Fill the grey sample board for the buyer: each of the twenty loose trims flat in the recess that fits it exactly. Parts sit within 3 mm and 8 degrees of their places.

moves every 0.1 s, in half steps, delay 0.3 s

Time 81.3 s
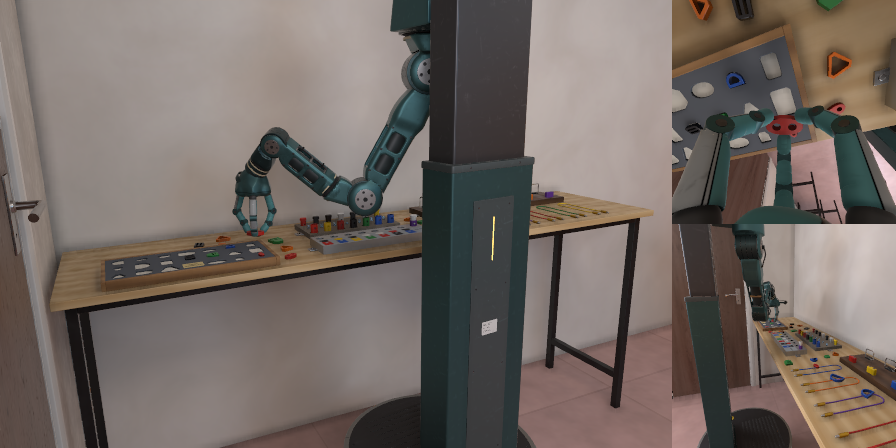C514 R440591592498600500593502464031t500477652i521512652m479512652e512566589

R457518457498484500500
R479512479
hold
hold
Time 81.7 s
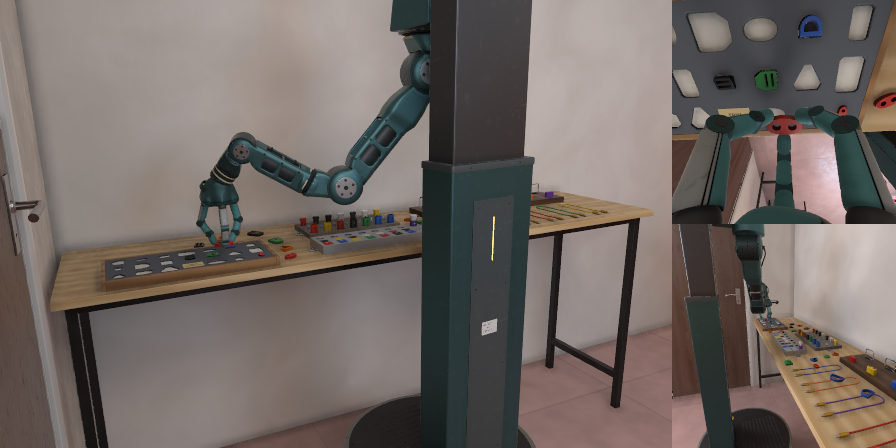C514 R424594576501600500599499485031t500477652i521512652m479512652e502559583

hold
R498516500
R498532500
R500534500
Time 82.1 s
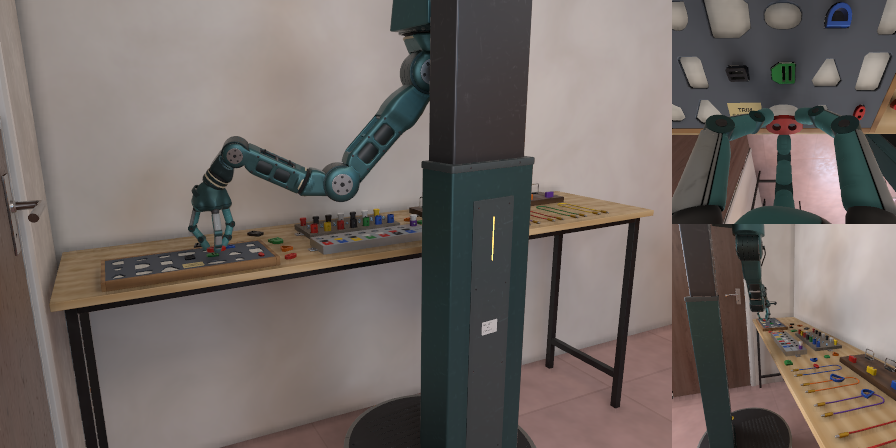C514 R423594575500600500599500486031t500477652i521512652m479512652e502558583

R500524500
R500514500
R500508500
R500504500
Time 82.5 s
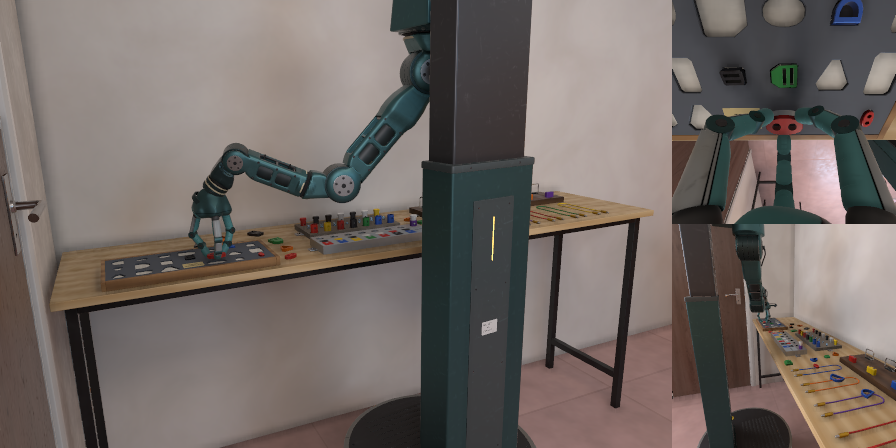C514 R422600575500600500599500486031t500477652i521512652m479512652e503559583

hold
hold
hold
Rm501499500
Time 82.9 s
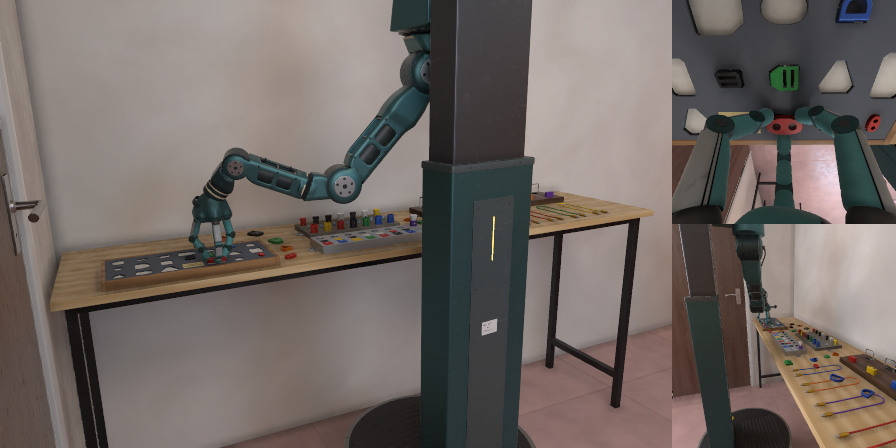C514 R422602575500600500599500486031t500477652i521512652m479512652e503560583

Rt500499500i499500500m501500500
Ri501501500m499501500
Rt500498500i502501500m498501500
Rt500498500i502501500m498501500
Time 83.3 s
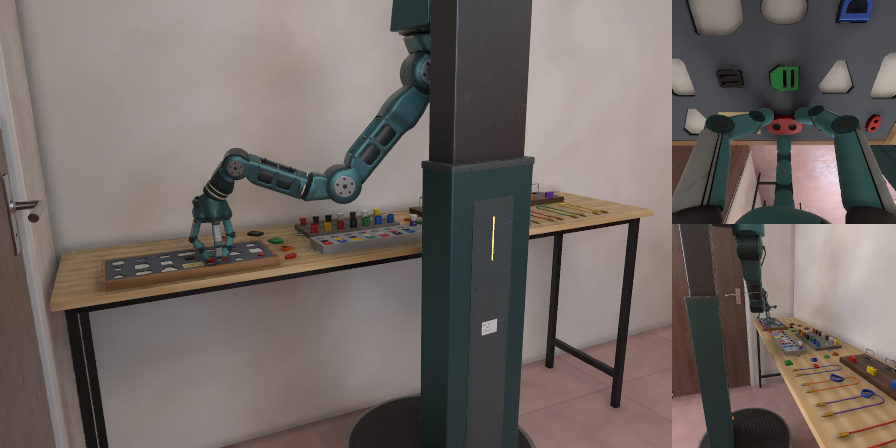C514 R422601575500600500599500486031t500477652i521512652m479512652e503560583

Rt500498500i502501500
hold
Rt500499500
R502494498
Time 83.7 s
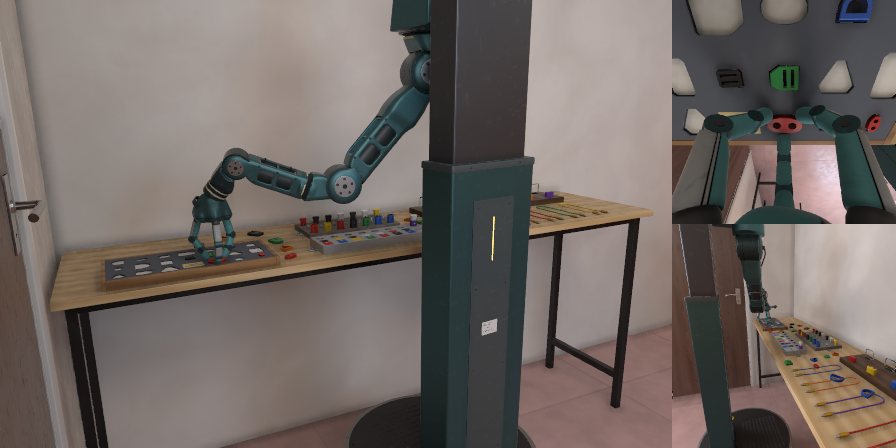C514 R422601575500600500599500486036t500474652i523513652m477513652e503560583

R504484496
R506482494
hold
hold
hold
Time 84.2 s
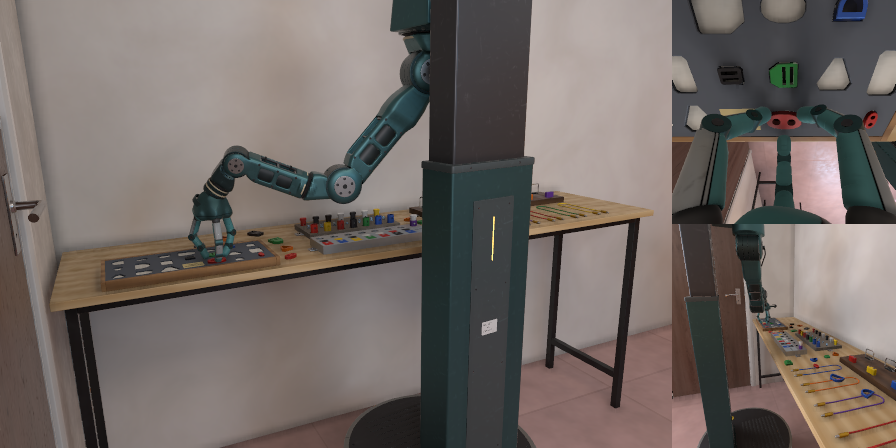C514 R423599574500600500599500486037t500473652i523513652m477513652e503560583

Rt500502500i498499500m502499500
Rt500508500i493496500m507496500
Rt500511500i490494500m510494500
Rt500511500i490494500m510494500
Rt500501500i498499499m503498499
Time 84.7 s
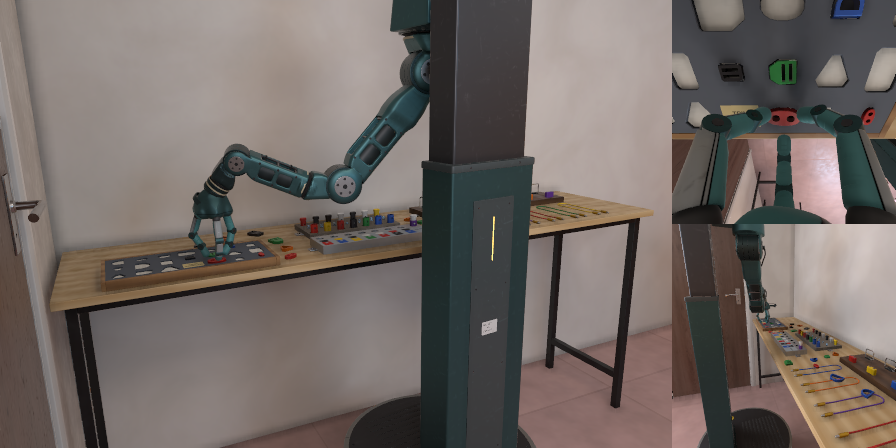C514 R423599574500600500599500486032t500476652i521512653m479512653e503560583

Rt500501500i498499499m503499499
Rt500501500
Ri497498500m502499500
hold
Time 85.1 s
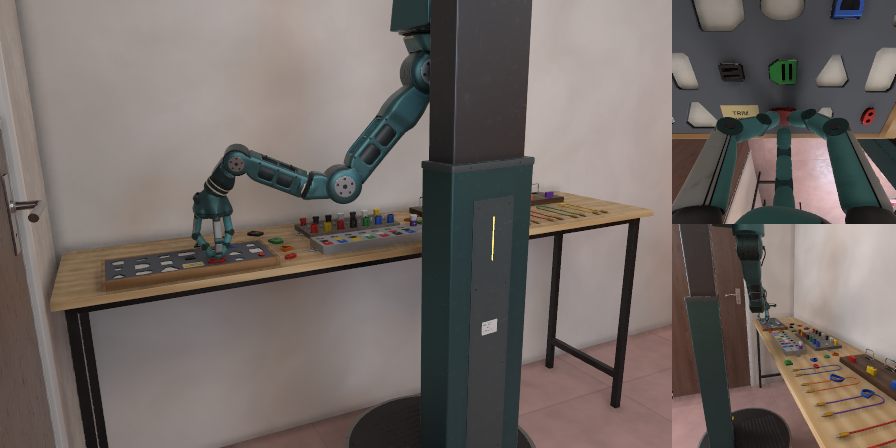C514 R423599574500600500599500486014t500484652i514508652m487507652e503560583

hold
Ri501500500m499500500
Rt500501500i499500500m501499500
Rt500502500
Rt500501500
Ri499499500
R500510500t500501500m501499500
R500522500m500500501
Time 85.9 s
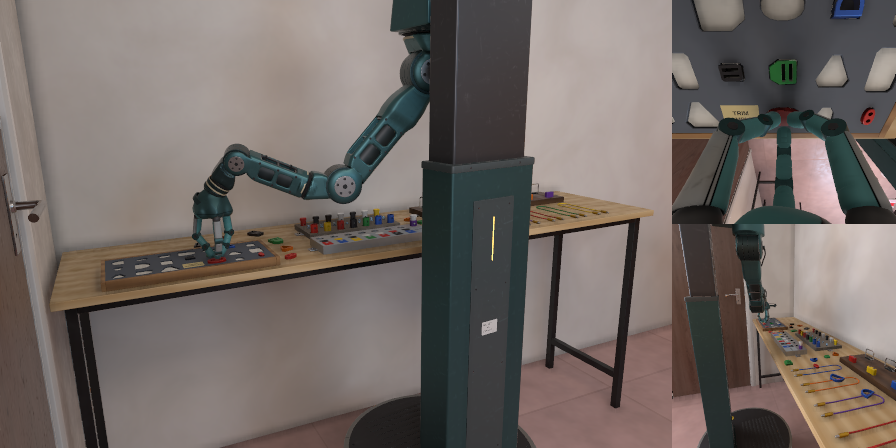C514 R423599574500600500599500486009t500487652i511506652m489506652e503560583

R500524500
R502522500i501501501
R502522500t500499501
R502520500m498501501
R502508500t500498501
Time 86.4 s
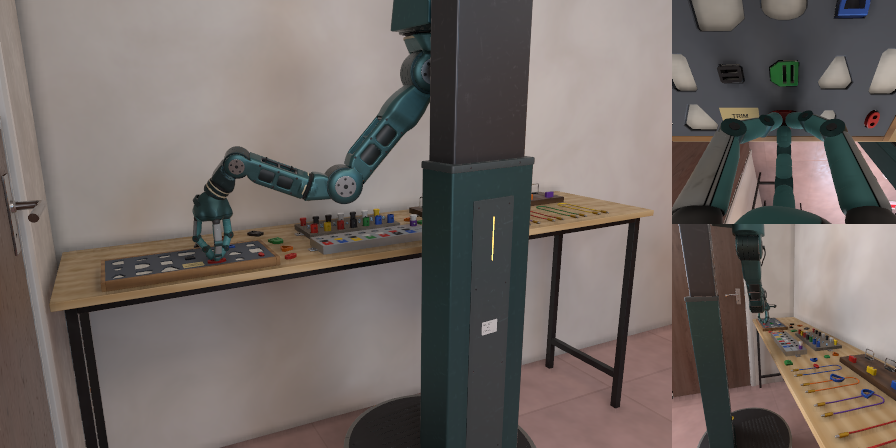C514 R423600574499600500599501486006t500488652i510506652m490506652e503560583

R502494500
R502492500i502501501m497502501
Rm499501501
Ri500500501m500500499
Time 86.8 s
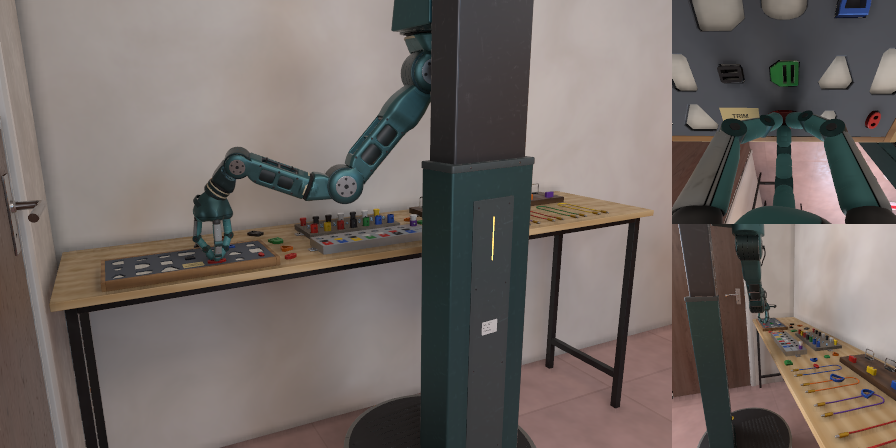C514 R423600574499600500599501486007t500488652i510506652m490506652e503560583

Rt500501500i499500500m501500500
R498496502t500498500i502501500m498501500
R492482505t500492499i507504499m493504500
R483466511500502500500t500490500i509505500m491505500
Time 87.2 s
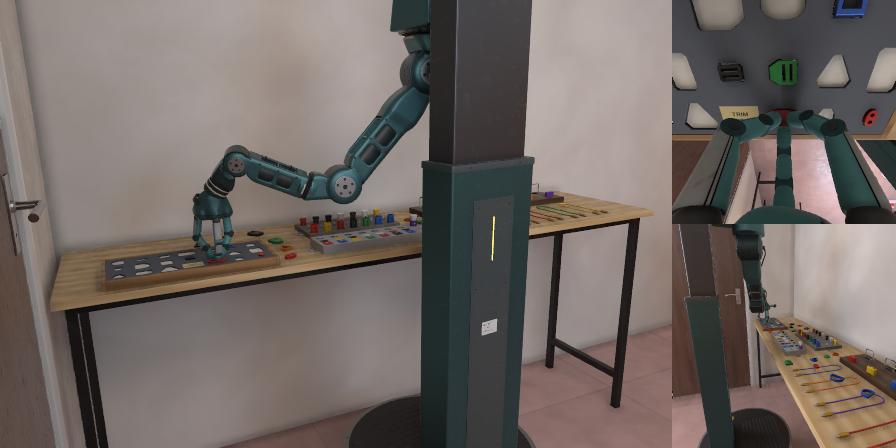C514 R423600574500600500599500486010t500487653i512507653m489507652e503560583

R458468531500506500500t500492500i507504500
R435482546500508500500
R433496548500508500500
R446504538500506500500
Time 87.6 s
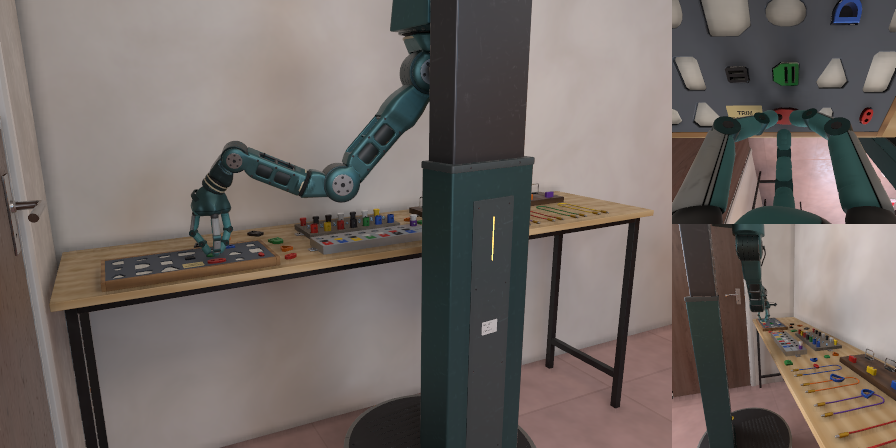C514 R421595575500600500599500485024t500479652i517510652m482510652e499556584

R471504522
R491500509500502502500
R500500500
hold
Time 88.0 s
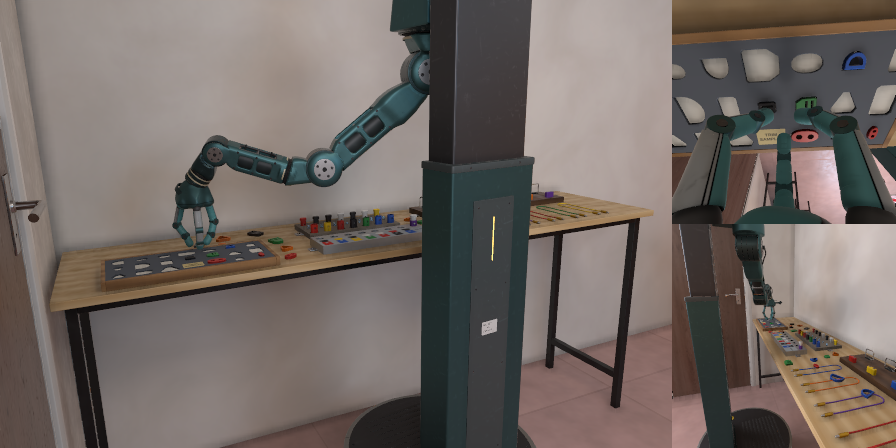C514 R408595584501600500598499480030t500477653i520511653m480512653e490547587

R500504498
R500514498
R502526500
R502528500
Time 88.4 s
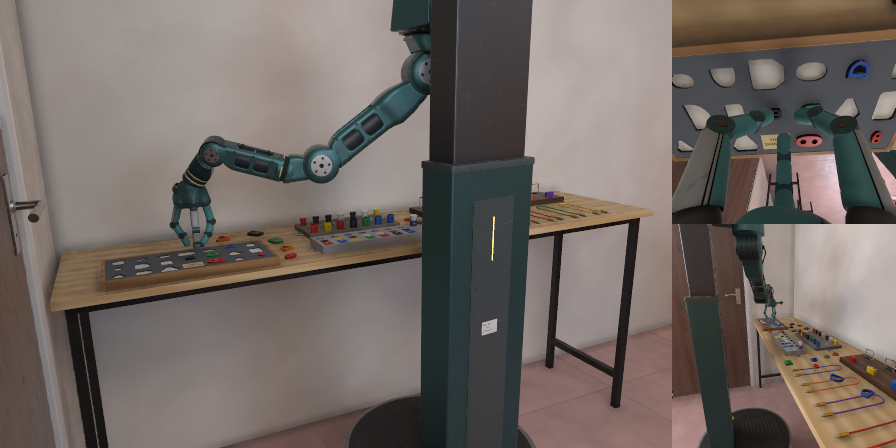C514 R408594585500600500598500480030t500477653i520511653m480512653e490547587

R500520500
R500512498
R502506496
R504502496
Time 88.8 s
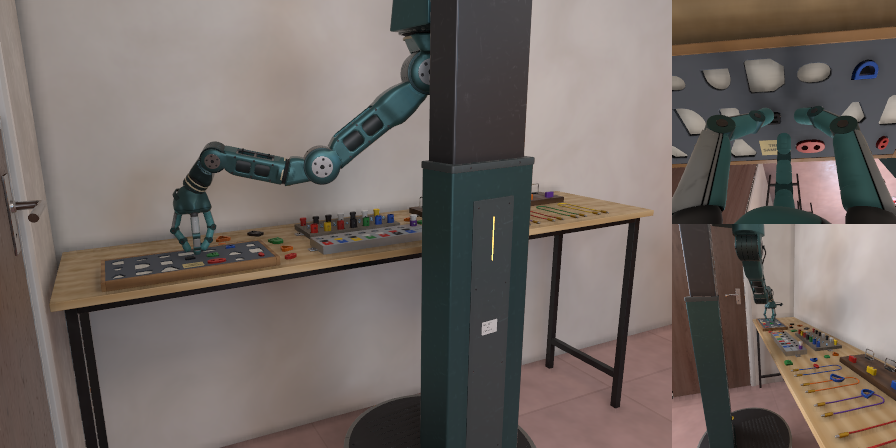C514 R408599584500600500598500480030t500477653i520511653m480512653e491548587

R504498496
R504498496
R502500496
R502498498
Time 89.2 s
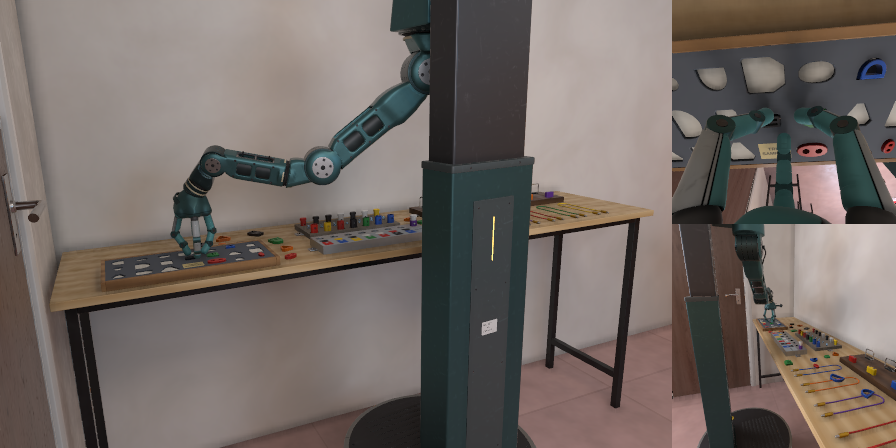C514 R408600584500600500598500480030t500477653i520511653m480512653e491548586

R500490498
R500476500
R500466500
R500474502
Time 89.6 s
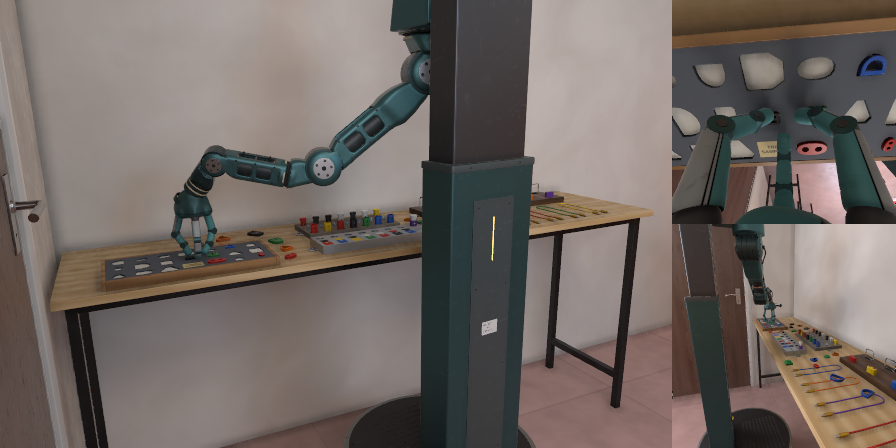C514 R409600583500600500598500480030t500477653i520511653m480512653e491549586

hold
hold
hold
R521498511500506500500t500495500i505503500m496503500
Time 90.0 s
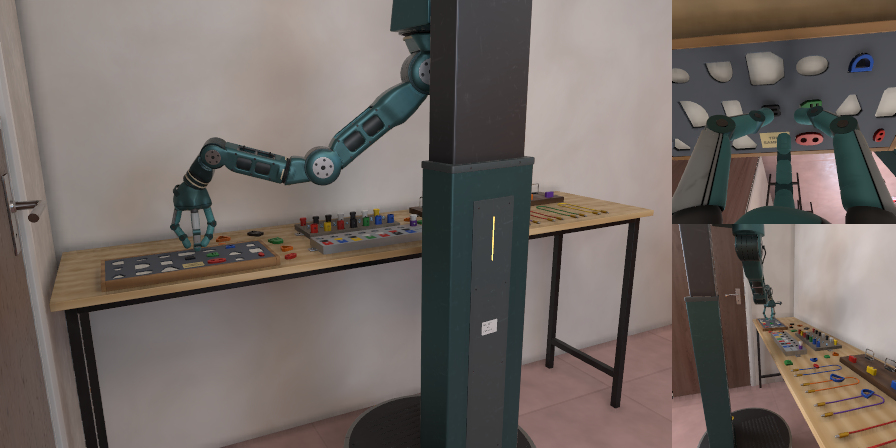C514 R409595583500600500598500480030t500477653i520511653m480512653e491548586

R544498523500512500500t500492500i508504500m493504500
R573500541500522500500
R594500552500530500500
R608500561500536498500
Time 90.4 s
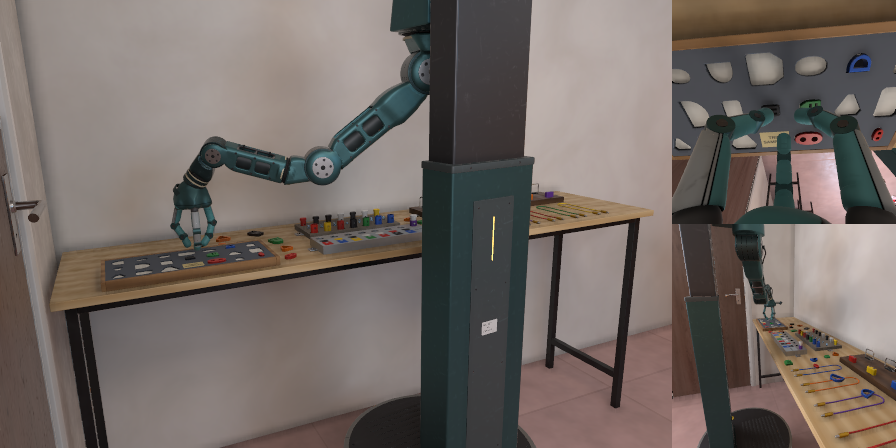C514 R411595584500600500597500477034t500474653i522513653m478513653e494552587

R610500563500538498500t500499500
R610500563500540498500
R612502563500542498500
R610506563500542498500
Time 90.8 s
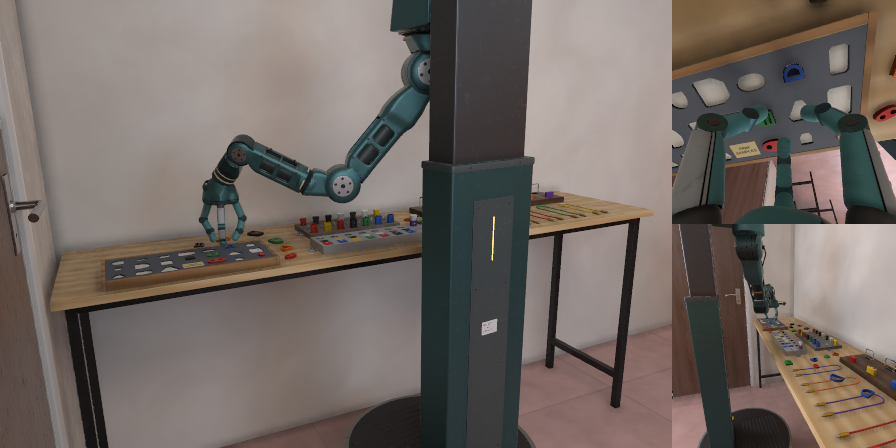C514 R430594595499600500590501457046t500469653i527516653m473516653e509565591

R606512559500542498500
R583524547502534498500
R554532533502524498500
R525524516
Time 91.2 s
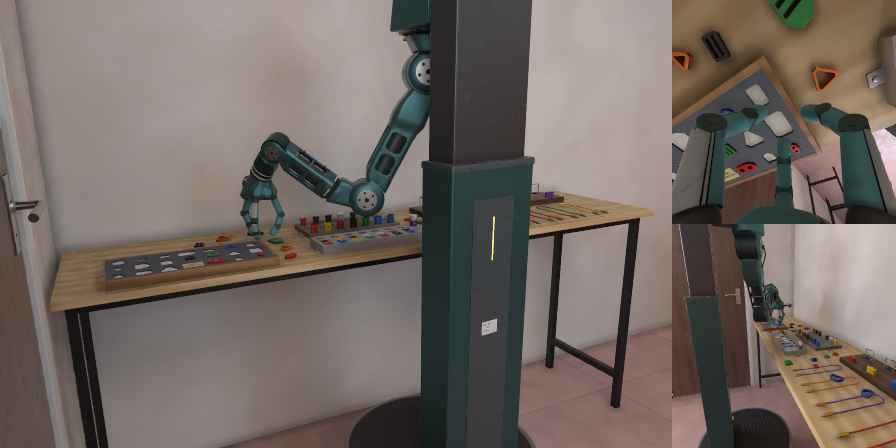C514 R453595608499600499574501432047t500468653i527516653m473516653e525573594

R508510505500504498500
hold
hold
R500520500
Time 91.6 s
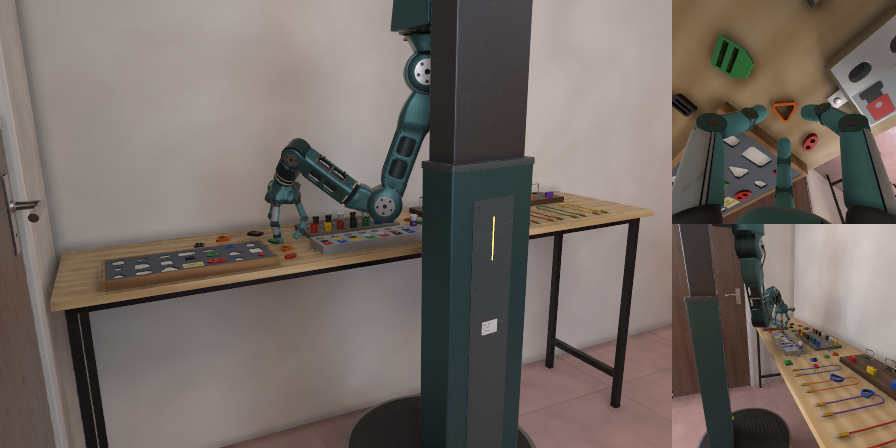C514 R463600614499600500563500423047t500468653i527516653m473516653e532575595

R500538500
R502538500
R500526500
R500514500
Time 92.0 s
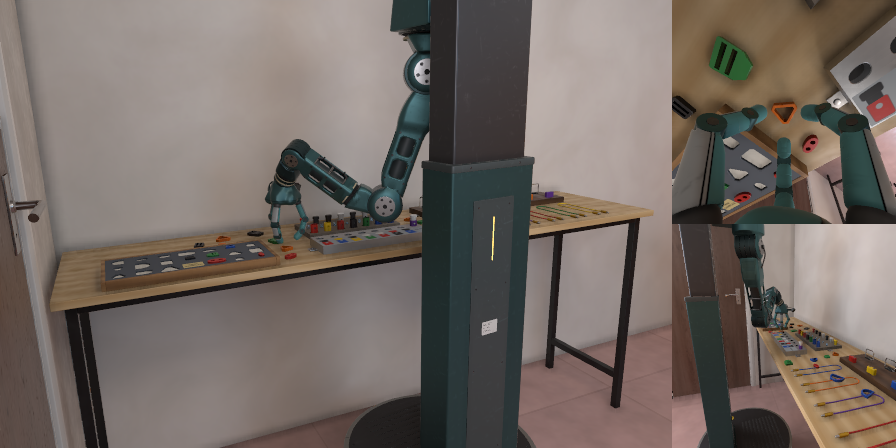C514 R463603614500600500563500422047t500468653i527516653m473516653e533576595

hold
hold
Rt500505500i496498500m504497500
hold
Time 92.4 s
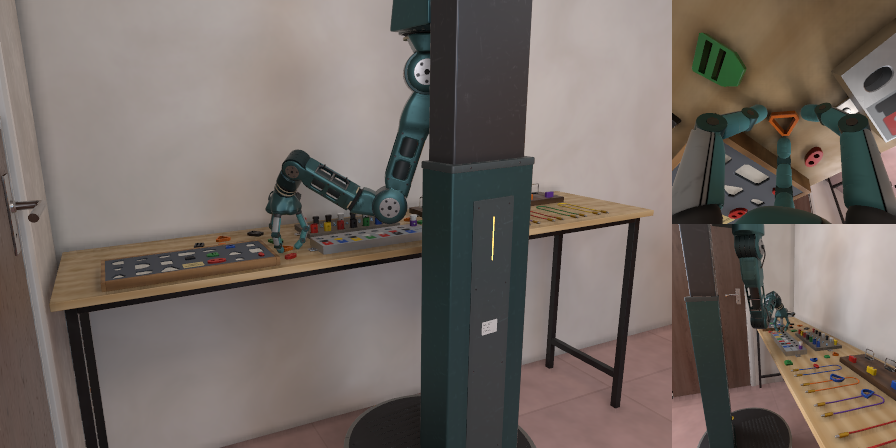C514 R463607614500600500563500422047t500468653i527516652m473516653e535576595

Rt500505500
Rt500505500i496498500m505497500
Rt500505500i496498500
Rt500501500i496498500m502499500
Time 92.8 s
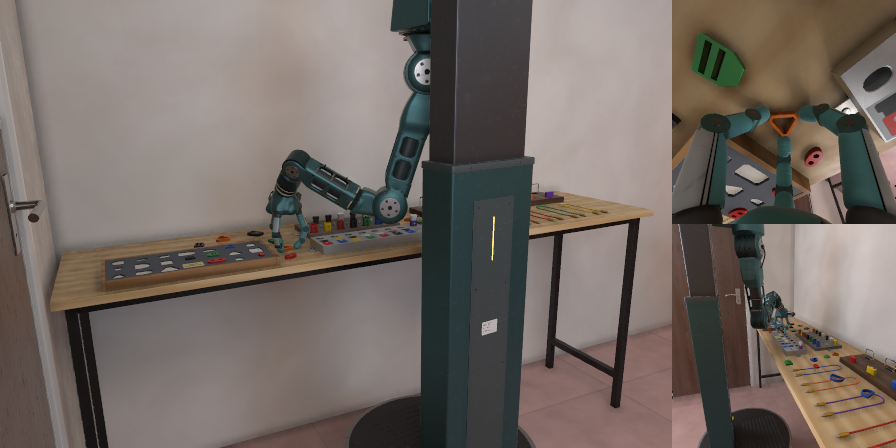C514 R463607614500600500563500422039t500473653i525514652m476514653e535576595

Rt500502499i498499499m502499499
hold
R500500500
R500494500
R498482498
R498464498
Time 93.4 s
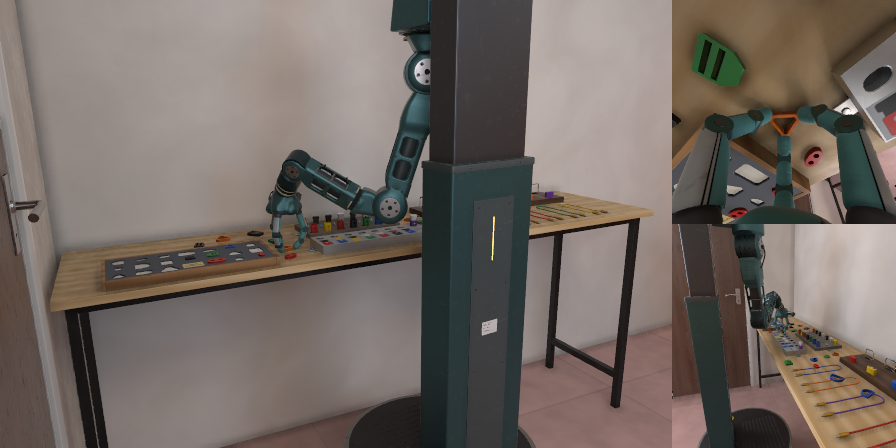C514 R463607614500600500563500422036t500475653i524514652m477513653e535576595

R481448487500506500500
R456442471500514500500
R431452454500520498500
R414472441500526498500
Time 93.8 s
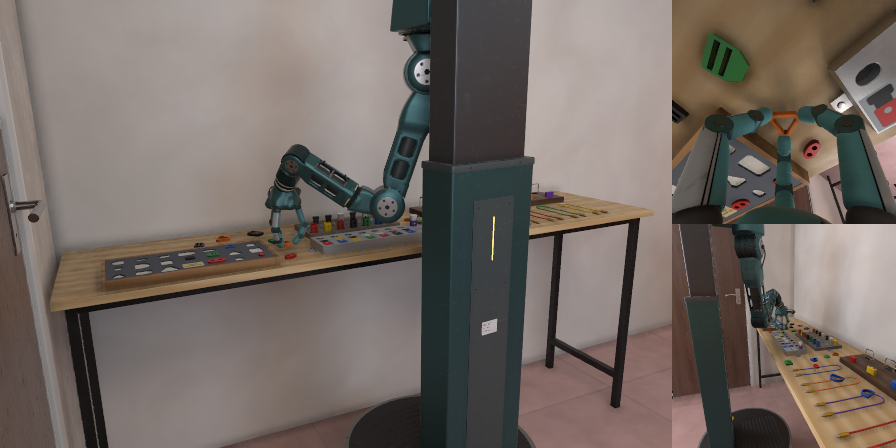C514 R462600613500600500562500421036t500475653i524514652m477513653e531575595

R406488438500532500500
R406496436500534500500
R418500445500530502500
R437504456500524502500
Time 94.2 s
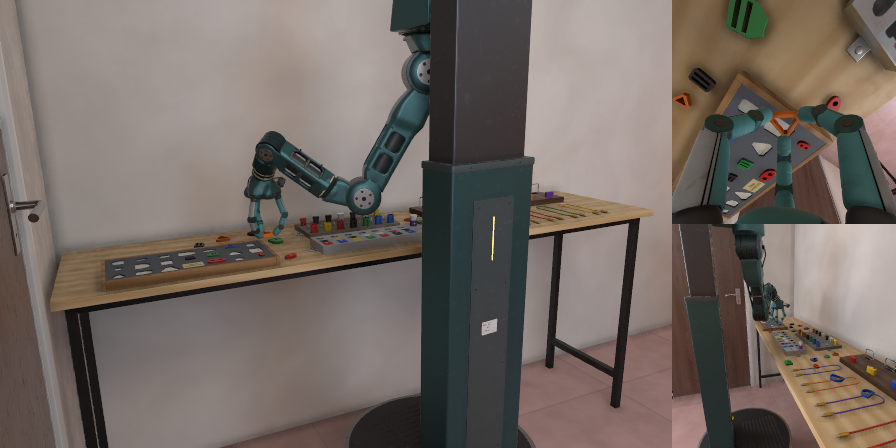C514 R445594602500600500547500412036t500475653i524514652m477513653e512566590

R462506472500516500500
R483504489
hold
hold
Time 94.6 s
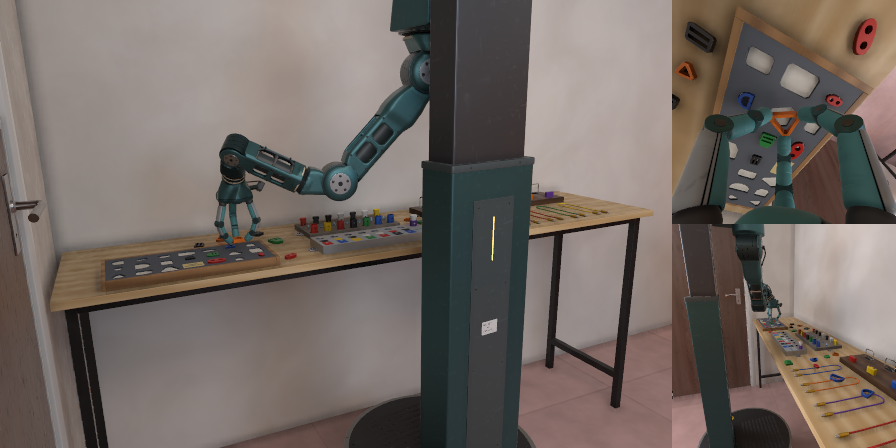C514 R432594592500600500530500405036t500475653i524514652m477513653e499556584

hold
R500516500500496502500
R498532500500494500500
R500534500
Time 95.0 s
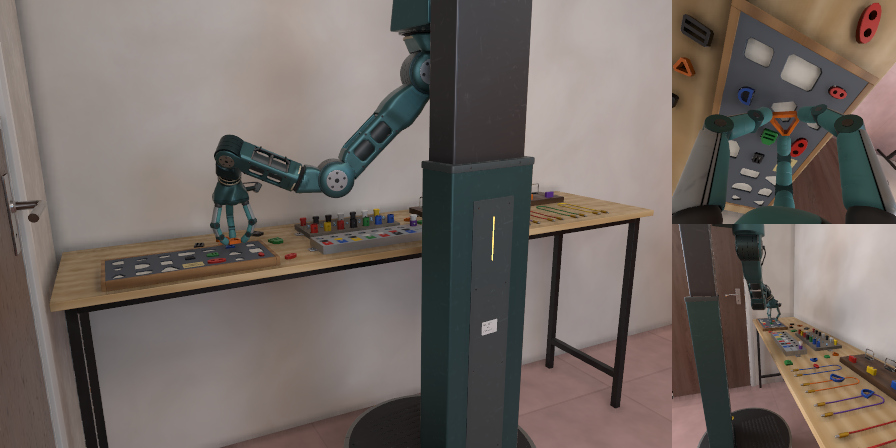C514 R431594592500600500530500404036t500475653i524514652m477513653e499556584

R500524500
R500514500
R500508500
R500504500
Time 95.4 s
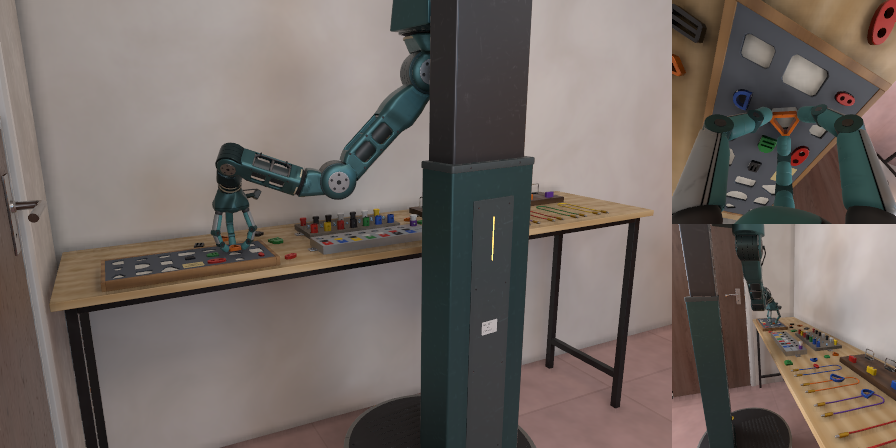C514 R431600592500600500532500405036t500475653i524514652m477513653e500557584

hold
hold
Rt500501500i499500500m501500500
Rt500499500m500500501
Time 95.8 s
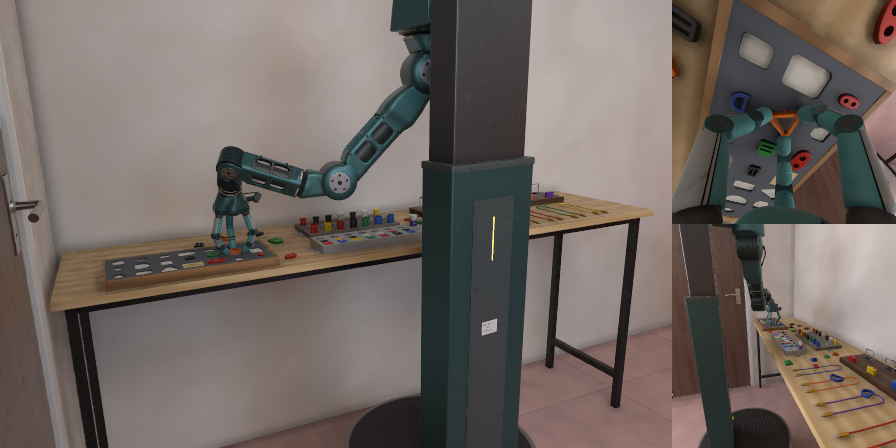C514 R431601592500600500532500405036t500475653i524514652m477513653e500557584

Ri501501500m499501500
Rt500498500i502501500m498501500
Rt500498500i502501500m497502500
Rt500497500i503502500m497502500
Rt500497500i501501500m497502500
Rt500497500m497502500
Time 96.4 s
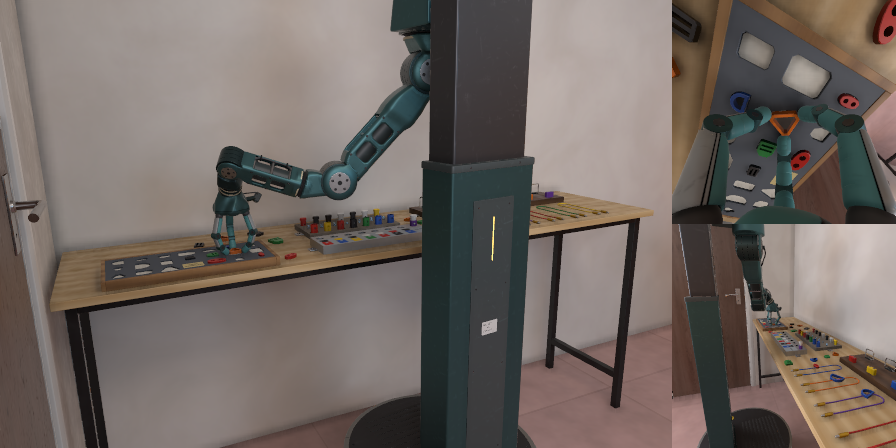C514 R431601592500600500532500405039t500473653i525514653m476514653e500558584

Rt500499500
Ri499500500m498501500
R504490502500496500500
R512472501500490502500
R534464504500476502500m501499500
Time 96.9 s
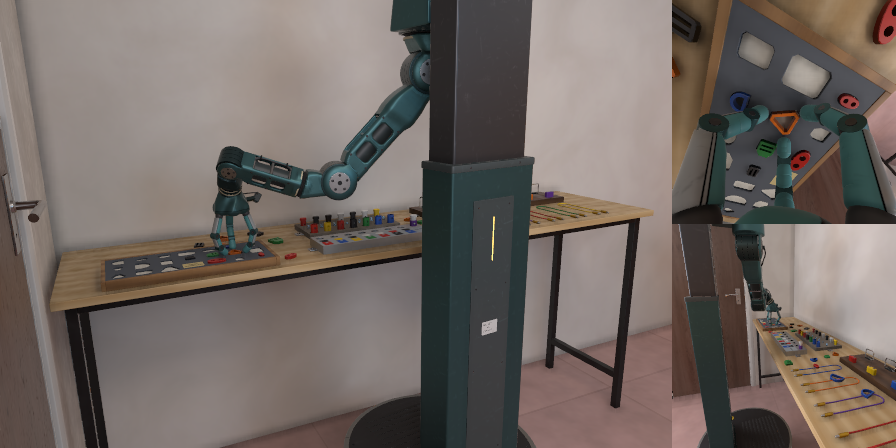C514 R431601592500600500532500405045t500470653i527515653m473516652e500557584

R565470506500456500500
R591484508500438498500m502499500
R603492509500430498500
R605500511500428500500
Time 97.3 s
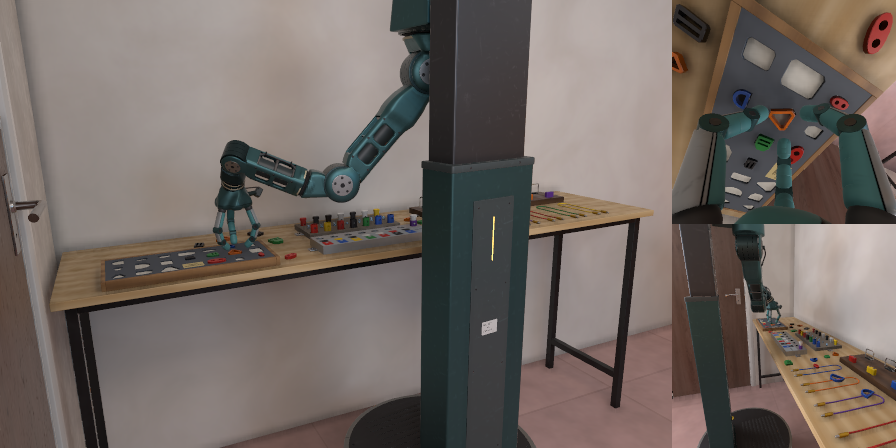C514 R436596593499600500543500410045t500470653i526515653m472516652e507563586

R603506511500426500500
R591516508500436500500
R569528506500452500500
R542528503500470498500
